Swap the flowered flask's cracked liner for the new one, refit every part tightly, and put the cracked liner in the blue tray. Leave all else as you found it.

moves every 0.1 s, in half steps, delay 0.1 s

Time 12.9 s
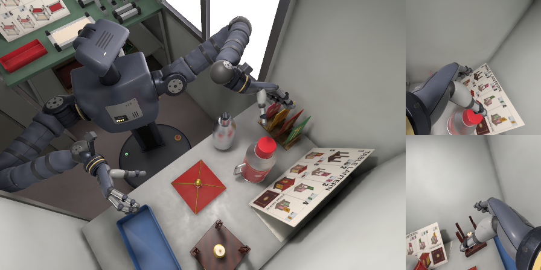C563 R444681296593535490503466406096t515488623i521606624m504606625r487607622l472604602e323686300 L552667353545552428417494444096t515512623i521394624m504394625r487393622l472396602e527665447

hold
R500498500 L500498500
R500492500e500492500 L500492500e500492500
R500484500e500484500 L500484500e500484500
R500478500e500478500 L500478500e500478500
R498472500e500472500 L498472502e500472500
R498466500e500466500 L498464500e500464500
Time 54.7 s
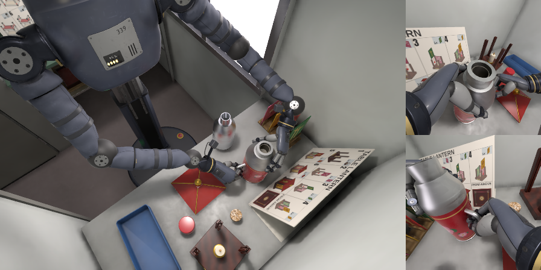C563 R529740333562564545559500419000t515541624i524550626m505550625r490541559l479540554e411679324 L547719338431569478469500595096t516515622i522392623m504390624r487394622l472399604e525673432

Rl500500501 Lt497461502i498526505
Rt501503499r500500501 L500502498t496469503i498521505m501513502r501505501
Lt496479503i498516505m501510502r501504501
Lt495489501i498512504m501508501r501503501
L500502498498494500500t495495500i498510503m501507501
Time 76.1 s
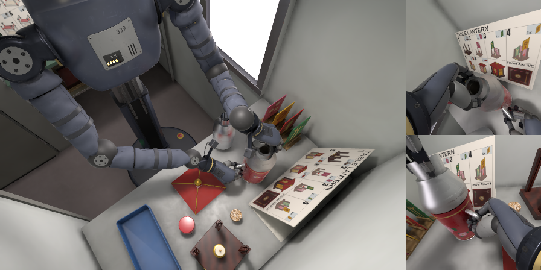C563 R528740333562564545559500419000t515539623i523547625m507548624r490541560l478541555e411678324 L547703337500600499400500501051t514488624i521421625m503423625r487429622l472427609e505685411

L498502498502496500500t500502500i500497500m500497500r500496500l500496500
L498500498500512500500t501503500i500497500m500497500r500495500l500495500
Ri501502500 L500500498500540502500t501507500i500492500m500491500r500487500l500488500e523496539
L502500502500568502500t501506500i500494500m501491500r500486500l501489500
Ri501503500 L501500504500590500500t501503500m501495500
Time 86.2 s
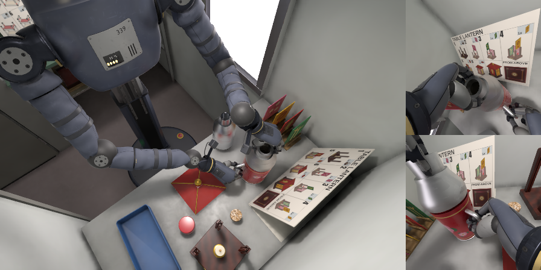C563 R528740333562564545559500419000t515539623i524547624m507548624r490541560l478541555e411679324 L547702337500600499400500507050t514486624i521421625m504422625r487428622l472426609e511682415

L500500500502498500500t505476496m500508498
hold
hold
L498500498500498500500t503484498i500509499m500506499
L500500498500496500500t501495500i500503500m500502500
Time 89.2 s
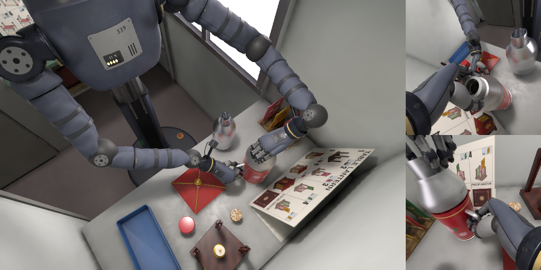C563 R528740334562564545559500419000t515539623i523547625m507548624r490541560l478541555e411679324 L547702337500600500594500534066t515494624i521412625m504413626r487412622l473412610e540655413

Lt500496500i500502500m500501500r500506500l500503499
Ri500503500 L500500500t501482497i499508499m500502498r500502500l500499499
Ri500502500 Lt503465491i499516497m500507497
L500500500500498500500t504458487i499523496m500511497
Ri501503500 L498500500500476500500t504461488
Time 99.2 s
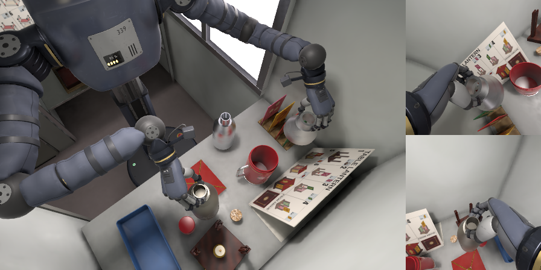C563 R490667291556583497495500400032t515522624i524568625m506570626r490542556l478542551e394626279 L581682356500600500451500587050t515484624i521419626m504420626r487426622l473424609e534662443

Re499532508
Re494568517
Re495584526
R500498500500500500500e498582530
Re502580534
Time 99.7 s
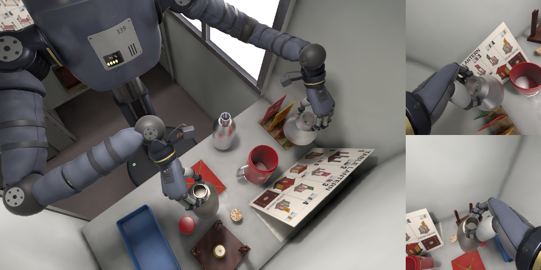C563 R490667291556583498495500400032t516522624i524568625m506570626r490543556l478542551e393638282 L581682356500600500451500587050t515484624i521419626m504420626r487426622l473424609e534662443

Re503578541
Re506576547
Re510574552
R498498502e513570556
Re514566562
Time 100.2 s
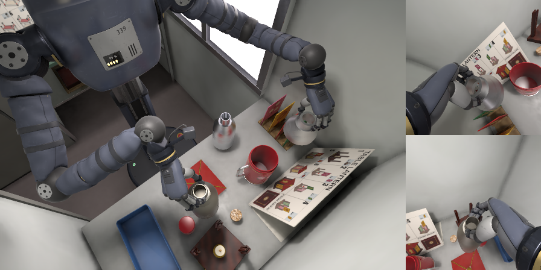C563 R490667291555583498495501400032t516522624i524568625m506570626r490543556l478542551e395659294 L581683356500600500451500587050t515484624i521419626m504420626r487426622l473424609e534662443

Rt501522494i498490497e520562567
Re517548557
hold
Lt502476495i500515498
hold
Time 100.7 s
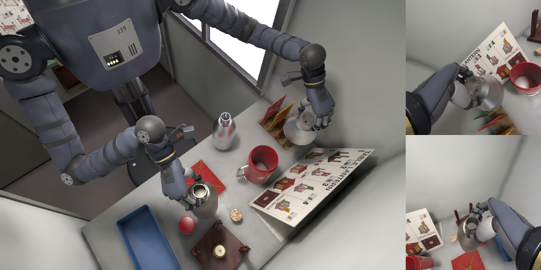C563 R490667291555583498495501400032t515522624i523568625m506570626r490543556l478542551e398672308 L581682357500600500451500587050t515484624i521419626m504420626r487426622l473424609e534662443

hold
R475504491500506500500
R452510480500512500500
R431518471500516500500
R416522465500520500500
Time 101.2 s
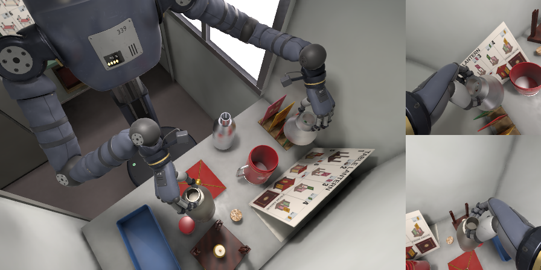C563 R486668288555583495491500400032t515522624i523568625m506570626r490543556l478542551e394674308 L582683356500600500451500587050t515485624i521419626m504420626r487426622l473424609e534662443

R410524462500522500500e421510502
R410526462500520500500e419504502
R412526463500520502500e421502506
R412526463500522502500e422500512
R412526461500522500500e420496514
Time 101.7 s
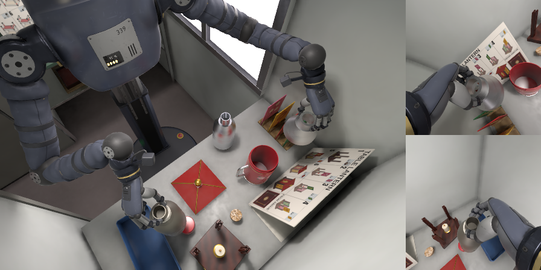C563 R460676277553583484470500405032t515522624i523568625m506570626r490543556l478542551e373676309 L581682356500600500451500587050t515485624i521419626m504420626r487426622l473424609e534662443

R412528463500520500500e422492514
R414530465500520502500e425490517
R422530466500520502500e433488518
R439526472500516500500e450490516
R458520483500512500500e466494512
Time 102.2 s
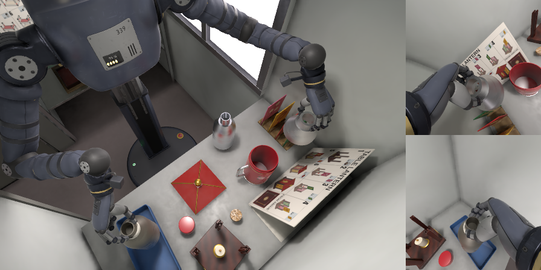C563 R439684268549584475454500411032t515522624i523568625m506570626r490543556l478542551e352674314 L581682356500600500451500587050t515485624i521419626m504420626r487426622l473424609e534662443

R481510494e483496506
R494502499
hold
Ri499490498m500487495
R500500500
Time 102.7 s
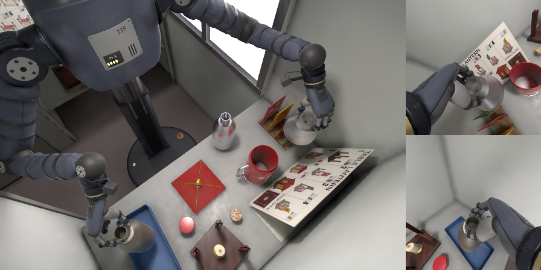C563 R433687265548584473449500414032t515522624i523568625m506570626r490543556l478542551e348673316 L581682356500600500451500587050t515485624i521419626m504420626r487426622l473424609e534662443

R500518498499500504500
R502538496499500506500
R502552498
R500556502
R500548502e494506513
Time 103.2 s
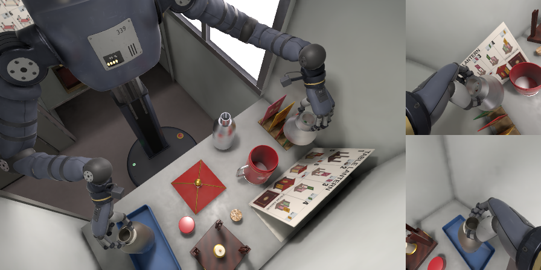C563 R433697264545585472450499414032t515522624i523568625m506570626r490543556l478542551e348674318 L581682356500600500451500587050t515485624i521419626m504420626r487426622l473424609e534662443

R498536502e495502505
R498526502
R498518502
hold
R500502502
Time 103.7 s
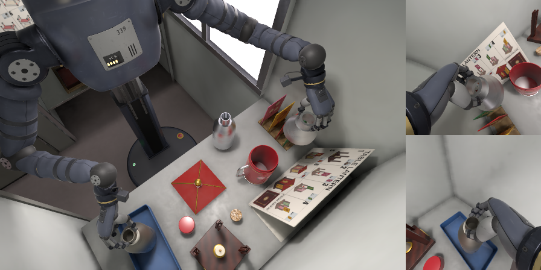C563 R433705264545585472449499414032t515522624i524568625m506570625r490543556l478542551e347676321 L581682356500600500451500587050t515485624i521419626m504420626r487426622l473424609e534662443

hold
hold
R500498500
hold
hold
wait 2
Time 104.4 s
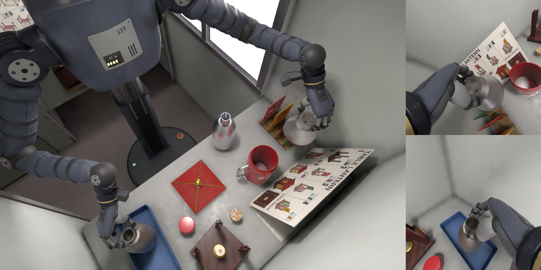C563 R433705265545585472449499414032t515522624i524568625m506570625r490543556l478542551e347676321 L581682356500600500451500587050t515485624i521419626m504420626r487426622l473424609e534662443

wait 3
Rt502520495m500488495
R500502500500498500500t501510498i499495499m500494498
R500504498500496500500t500499500i500501500m500500501
R500502500502496500500t500499500i500502500m500502500
R500502500502496500500t500498500i500503500m500503500
R500502500500496500500t500497500i500504500m500504500
R500504498500496500500t500492500i500510500m500509500r500499502l500499502
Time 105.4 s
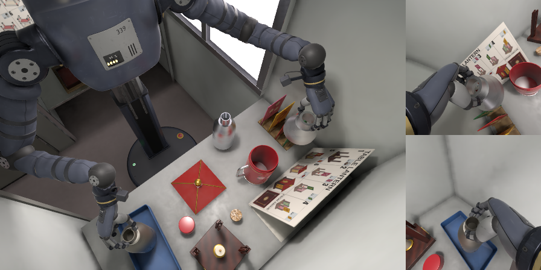C563 R433705265546585474452499412036t516520624i524570626m506571626r490543556l478542551e346675320 L581682357500600500451500587050t515485624i521419626m504420626r487426622l473424609e534662443

R500510500t500485500i500517500m500518499r500499503l500499503
R498518502i500515500r500498507l501498506
R500522502m500509500r500500505l501499504
R500520500r500500503l500500503
R500514500r500500502l500500502
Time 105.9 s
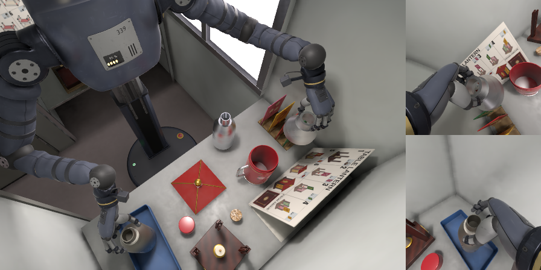C563 R433709265546585475454499411070t515505624i524589626m506590625r490541562l478540556e345675321 L581682357500600500451500587050t515485624i521419626m504420626r487426622l473424609e534662443

Rm500499500r500500502
Rr500500502
Rr500500502l501500501
R498498502t500505500i500497500m500496500r500499502l501499502
R494498503t500512500i500489500m500488500
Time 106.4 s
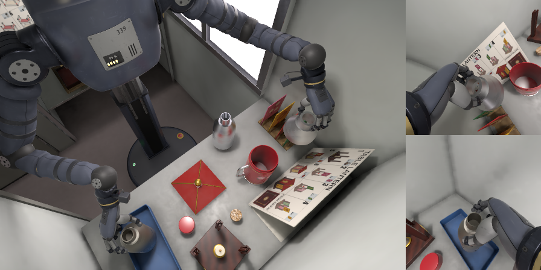C563 R433711265546585475454499411071t515504624i524589626m506590625r490541565l479540559e345676322 L581682357500600500451500587050t515485624i521419626m504420626r487426622l473424609e534662443

R491500505t500512500i500489500m500488500
R494500503t499511500i500489500m500488500
Rt499509500i500495500m500495500
Rt500499500i500499500m500499500
Rt501504499i500498499m500497498r500500499l500500499
Rt501509499i499495499m500495498r500500497l500500497
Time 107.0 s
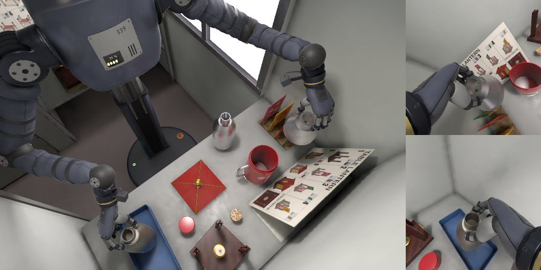C563 R432710265546585475454499411047t515516625i524577626m506578626r490540566l479539560e344675322 L581682356500600500451500587050t515485624i521419626m504420626r487426622l473424609e534662443

Rt501513498i499494499m500494498l501500497
R500496500500498500500m500494499r500500497
R500478500500494500500t501513498i500493499m500492499r500500497l501501497
R500458500500490500500e486480480
R498448500500490500500r500500497l500500498e483474476
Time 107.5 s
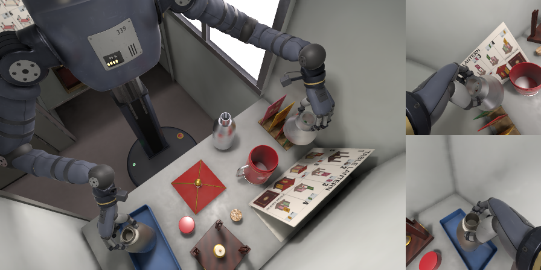C563 R432710265547585475455499411046t515516624i523576625m506577625r490540563l479539557e343674322 L581682356500600500451500587050t515485624i521419626m504420626r487426622l473424609e534662443

R498448500500488500500r500501497l500500498
R502450502500488500500
R509454511500486500500
R528466536500484500500r500501498l500501498
R547478560500480500500 Lt503476496i498515498m501507499
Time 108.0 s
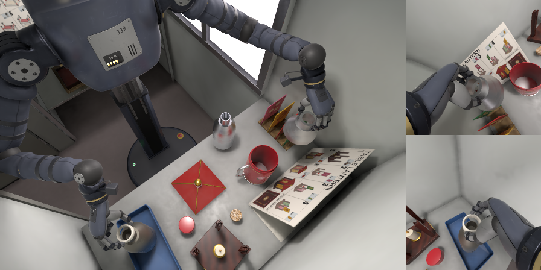C563 R432696266549585480464499407045t516516624i524576625m506577625r490541559l479540553e340668316 L581682356500600500451500587050t515485624i521419626m504420626r487426622l473424609e534662443

R559488578500478500500e532522500
R562492584500476500500i499493499r500501499l500501499e538524501
R564494585500476500500e545528508
R564498587502474500500e549530512
R564500587502474498500e551530513
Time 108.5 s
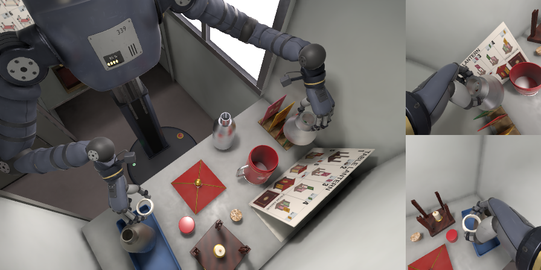C563 R448691287552585491486499401045t516516624i524576625m506577625r490542556l478541551e349674317 L581682357500600500451500587050t516484625i520418626m504420626r487426622l473424609e534662443

R564500587500474500500e555530513
R566500587500474500500e559526516
R566502587502474500500e558524518
R564504585502476500500e560522518 Lt501476495
R564504585500476500500e560520518
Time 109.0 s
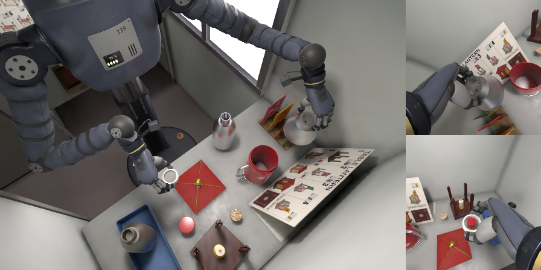C563 R467692311552585505510499401045t516516624i524576625m506577625r490542556l478541551e365682321 L581682356500600500451500587050t516484625i520418626m504420626r487426622l473424609e534662443

R564504585500474498500e562516520
R564504587502474498500e562514522
R564504587500474500500e564510522
R564504585500474500500e565508524
R564506587502476500500e563504526
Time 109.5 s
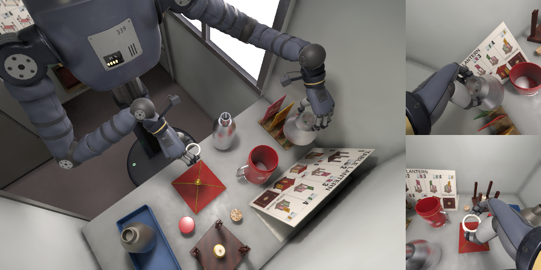C563 R483693333550585516531500405045t516516624i524576625m506577625r490542556l478541551e383686326 L581682356500600500451500587050t515484625i520418626m504420626r487426622l473424609e534662443

R564506587502476500500e563502526
R564506585500474498500e563498526
R564508585500474498500e561496526
R564508585500476500500e563490524
R560510580502478500500e568478503
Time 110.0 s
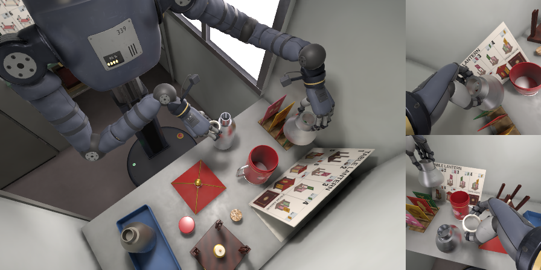C563 R501695356545585527553500415045t516516624i524576625m506577625r490542556l478541551e400687334 L581682357500600500451500587050t515484625i520418626m504420626r487426622l473424609e534662443

R546510562502480500500e559472481
R533512543500486500500e545474480 Lt500476495i500515498
R516508520e524484487
R503502506500498498500
hold
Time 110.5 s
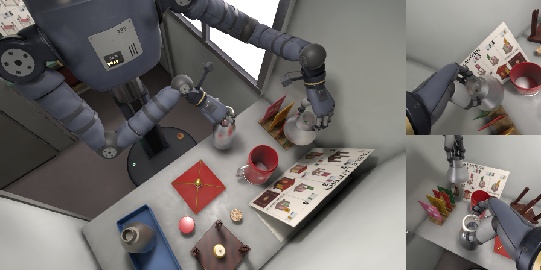C563 R514698374539585535566500425045t516516624i524576625m506577625r490542556l478541551e414681332 L581682357500600500451500587050t514484624i521418626m504420626r487426622l473424609e534662443

hold
R494500497e497498492
R491504495e498494484 Lt503477495m501508498
R492514497e498494482
R496520499502500500500e500494486
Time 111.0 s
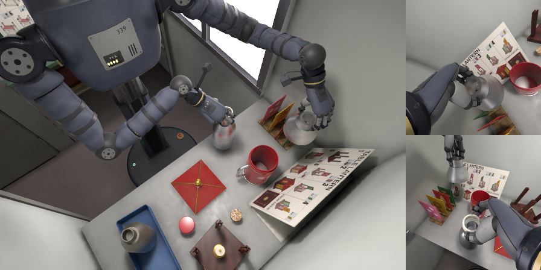C563 R513698374540585535567499425045t516516624i524576625m506577625r490542556l478541551e414680330 L581682357500600500451500587050t514484624i521419626m504419626r487426622l473424609e534662443

R500524500e502494486
R500524500e502494488 Lt502475495i499516498
R500524500e497498494
R498524500
R498526500
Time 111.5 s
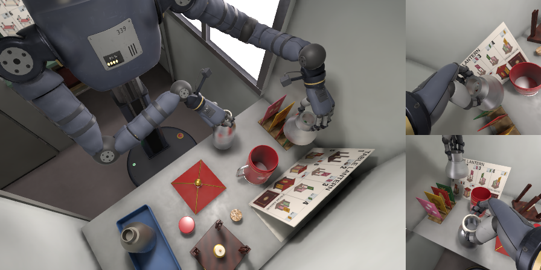C563 R513704374540585535567500425045t516516624i524576625m506577625r490542556l478541551e413679327 L581682357500600500451500587050t514484624i521419626m505420626r487426622l473424609e534662443

R498524500
R498524500
R500520500
R500512500
hold
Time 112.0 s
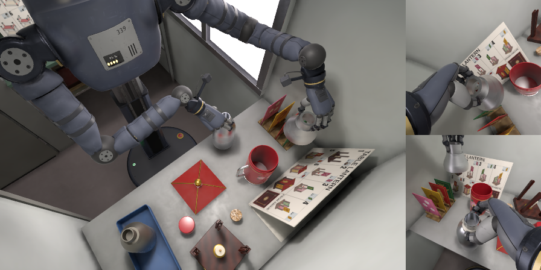C563 R513711374540585535567500425046t516516624i524576625m506577625r490542556l478541551e411680328 L581682357500600500451500587050t514484624i521419626m505420626r487426622l473424609e534662443

hold
R498502502500498502500t500507499i499497500m500496499
R498502502500496502500t499500500i500499500m500499500 Lt503475495
R498502500500494500500t500498500i500501500m500501500
R500500500t500497500i500503500m500503500
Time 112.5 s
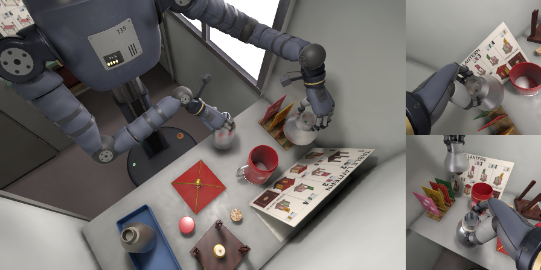C563 R513711374539585536568500427048t516515624i524577625m507578625r490542556l478541551e412680328 L581682357500600500451500587050t514484624i521419626m505420626r487426622l473424609e534662443

R500490500t500497500i500504500m500504500
R500480500t500496500i500505500m500505500r500499502l500499501
R500476500500498500500r500497503l501498505e509492491
R498478500r500499506l500499504e509492489
R498486500r500499504l500499503
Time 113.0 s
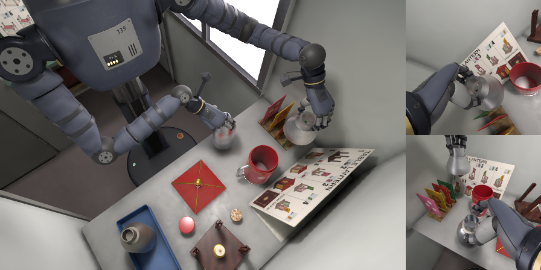C563 R513707374538585537569500428058t516510624i524583625m507584625r490540559l479540554e412679326 L581682357500600500451500587050t515484624i521419626m505420626r487426622l473424609e534662443

Rt499500500r500500503l500500503
R500498500r500500502
Rm500499500r500500502l500500503
Rt500505500i500496500m500496500r500500503l501500503
R502500502t500512500i500488500m500488500
Rt500512500i500488500m500488500
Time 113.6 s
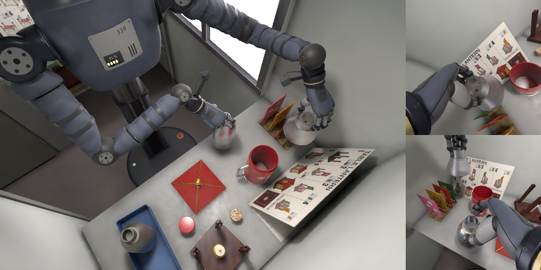C563 R513706374538585537570500428058t515510624i524583625m507583625r490540564l478539558e413679325 L581682357500600500451500587050t515484624i521419626m505420626r487426622l473424609e534662443

Rt500511500i500487500m500487500
Rt500509500i500494500m500494500
Rt500502499i499498499m499498499
Rt501511497i499496498m499495497r500501498l500500498
Rt502519495i498491497m499491496r500500497
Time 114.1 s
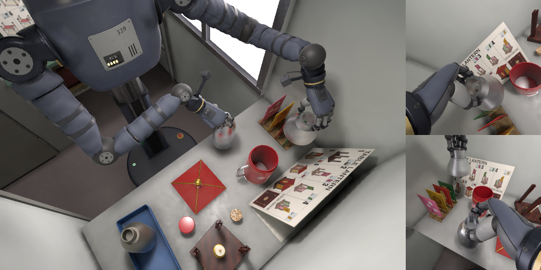C563 R513706374538585537570500428035t515521625i524570626m507571626r490540566l479539560e413679326 L581682356500600500451500587050t515484624i521419626m505420626r487426622l473424609e534662443

Rt502521495i499490498m500490497l500500497
R500494500t502521495i499489498m500489497r500500497
R500476500r500500497l501500498
R500450502l501501498e522478483
R502428500r499500497l501501498e538462469
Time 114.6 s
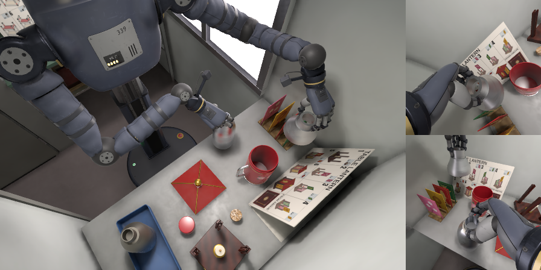C563 R513705374538585536569500428033t514522624i524569625m506570625r491540561l479540556e414679326 L581682356500600500451500587050t515484624i521419626m505420626r487426622l473424609e534662443

R502416496l500500498e547450464
R507408489r500501497l500500498e556430453
R516402482500500502500e564406444
R526402473r500501498l500501498e564388442
R535406466e553378444
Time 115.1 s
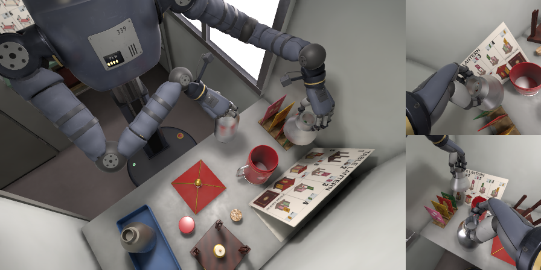C563 R514685372538585536569500428033t514522624i524569625m506570625r490541558l479540553e427662314 L581682357500600500451500587050t515484624i521419626m505420626r487426622l473424609e534662443

R542416457e541376451
R549422450498498500500r499502499l500501499e530372457
R556432443e518388468
R560440437500500500500e511404479
R563452433e509432491
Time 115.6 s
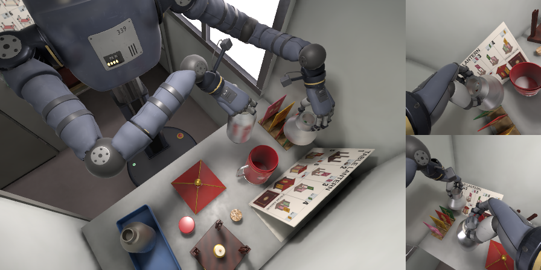C563 R528661360537586536570500428033t514522624i524569625m506570625r490543556l478542551e437630302 L581682356500600500451500587050t515484624i521419626m505420626r487426622l473424609e534662443

R567460432e508440497
R567472432500500500500e513448506
R565480434e515472512
R551492446e514494514
R535502462e511502511
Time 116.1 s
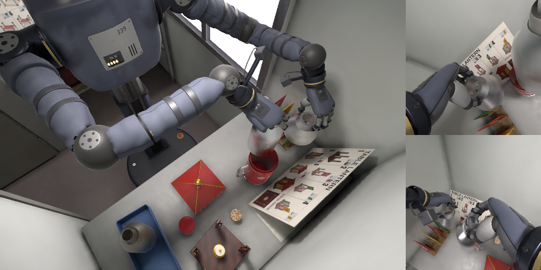C563 R546652341536586536570501428033t514522624i524569625m506570625r490543556l478542551e440615302 L581682356500600500451500587050t515484624i521419626m505420626r487426622l473424609e534662443

R517504480
hold
hold
hold
hold
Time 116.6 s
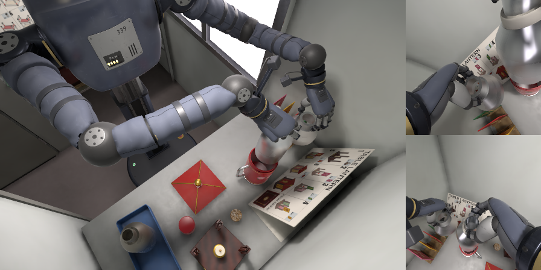C563 R551652336537586536570500428033t514522624i524569625m506570625r490543556l478542551e441615303 L581682356500600500451500587050t515484624i521419626m505420626r487426622l473424609e534662443

hold
R496520501498500502500
R496544501496500503500t504521494i498489497
R498556502
R498558500
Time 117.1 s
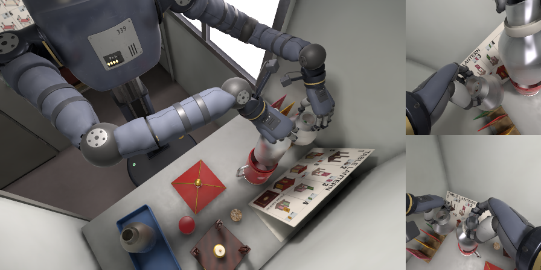C563 R550658336535587535570500428033t514522624i524569625m506570625r490543556l478542551e442618304 L581682356500600500451500587050t515484624i521419626m505420626r487426622l473424609e534662443

R498562500e498530504 Lt504475495m499508499
R498562500e499530506
R498566502e499542510
R498572502e496560516
R498578500 Lt501475495
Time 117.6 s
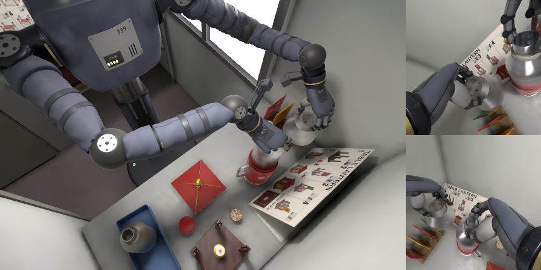C563 R550675336535587534570500428033t516522624i524569625m506570625r490543556l478542551e441627306 L581682356500600500451500587050t517484625i521418626m503420626r487426622l473424609e534662443

R498580500
R498578500t501521495
R498572500e493556525 Lt500476495m501507499
R498554500
R498536502
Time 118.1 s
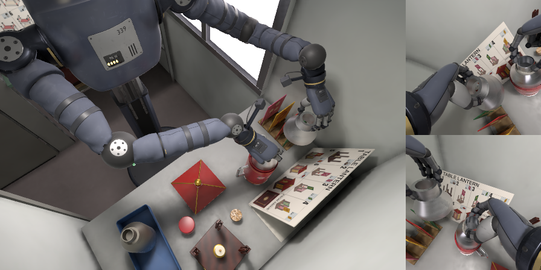C563 R550697336535587534570500428033t515522624i524569625m506570625r490543556l478542551e440643312 L581683356500600500451500587050t516484625i521418626m503420626r487426622l473424609e534662443

R498522502
R498518500
R498508500
R498500500
hold
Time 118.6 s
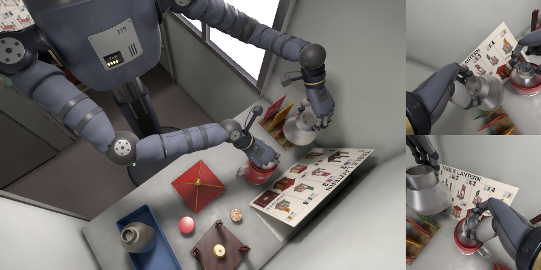C563 R550704336535587534570500428033t514522624i524569625m506570625r490543556l478542551e440647315 L581682357500600500451500587050t515484624i521418626m504420626r487426622l473424609e534662443

hold
R498502500500502500500t501511498i499495499m500495499
R498502500500504500500t499500500i500499500m500499500 Lt500477495i500515498
R498502500500504500500t500499500i500501500m500502500
R498498500500504500500t500498500i500503500m500503500
R500474500t500497500i500504500m500504500
